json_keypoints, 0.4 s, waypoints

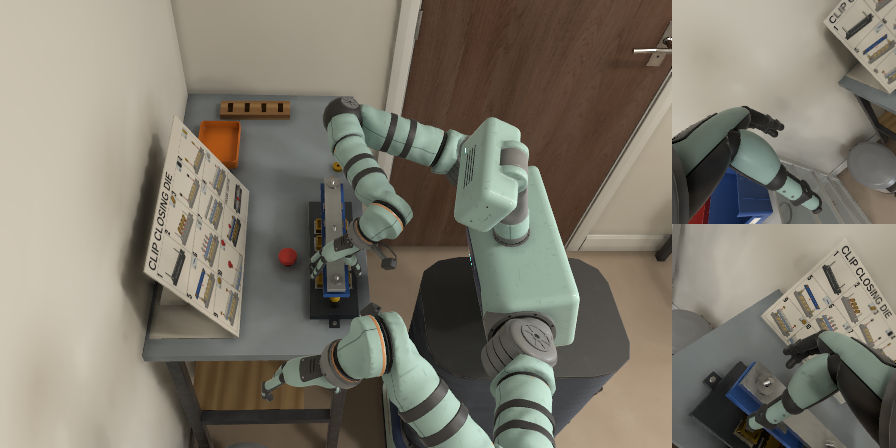R 429 -7 144, -4 -2 -100, 100 1 -4, 75, tips 14 -7 104, 18 88 105, 4 74 105. L 498 322 323, 0 0 -100, -100 0 0, 81, tips 13 10 103, 18 -89 104, 3 -90 105. Base. Camera 504 681 1195, -6 -61 -79, -100 3 5
{"right": {"points": [433.9, -5.2, 264.2, 381.1, -7.6, 146.4, 476.1, -7.0, 142.2], "thumb": [14.5, -7.1, 104.1], "index": [18.1, 87.6, 104.8], "middle": [4.4, 73.5, 105.3]}, "left": {"points": [498.4, 321.9, 442.9, 447.8, 321.8, 323.0, 548.4, 322.0, 322.8], "thumb": [12.7, 10.3, 103.3], "index": [17.8, -89.0, 104.3], "middle": [3.4, -89.5, 105.2]}, "base": [0.0, 0.0, 0.000]}

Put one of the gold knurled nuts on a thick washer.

{"right": {"points": [434.8, -7.4, 264.5, 379.2, -9.8, 146.8, 479.7, -9.2, 142.4], "thumb": [12.6, -7.6, 103.8], "index": [20.1, 85.6, 104.7], "middle": [5.2, 85.4, 105.0]}, "left": {"points": [498.5, 321.7, 442.8, 447.9, 321.9, 323.0, 548.5, 322.0, 322.7]}, "base": [0.0, 0.2, 0.000]}
